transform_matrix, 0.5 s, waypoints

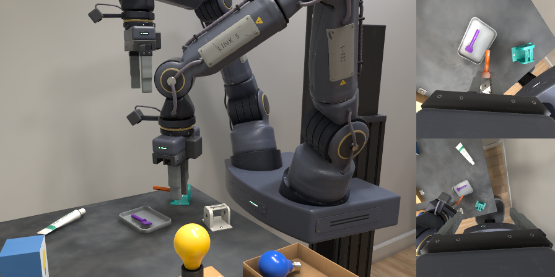R 445 20 1069, 0 0 -100, 0 -100 0, 110. L 409 172 870, -3 -8 -100, -70 -71 8, 19. Camera 609 838 1126, -36 -91 -21, -93 37 0
right matrix: 1.000 0.000 -0.001 0.445 0.000 -1.000 -0.002 0.020 -0.001 0.002 -1.000 1.069; gripper: 0.110
left matrix: 0.716 -0.697 -0.033 0.409 -0.697 -0.713 -0.076 0.172 0.030 0.077 -0.997 0.870; gripper: 0.019

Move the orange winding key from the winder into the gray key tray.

right matrix: 1.000 0.000 -0.002 0.445 0.000 -1.000 -0.002 0.021 -0.002 0.002 -1.000 1.069
left matrix: 0.516 -0.856 -0.006 0.448 -0.857 -0.516 -0.005 0.163 0.002 0.008 -1.000 0.832; gripper: 0.000
